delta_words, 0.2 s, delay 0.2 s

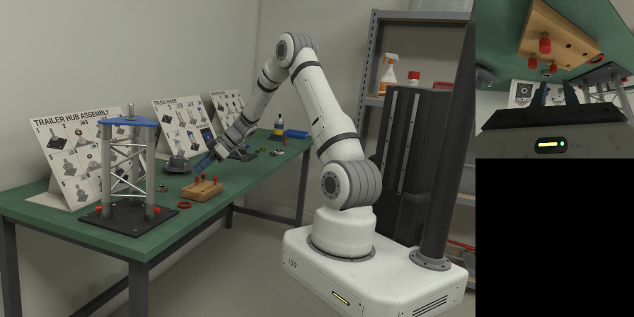R -114 396 1321, -69 71 -14, 21 1 -98, 32. Base. Camera 490, 2 26 97, 100 -7 0

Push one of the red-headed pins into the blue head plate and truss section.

R left 4 down 29 near 1 tipaway 0
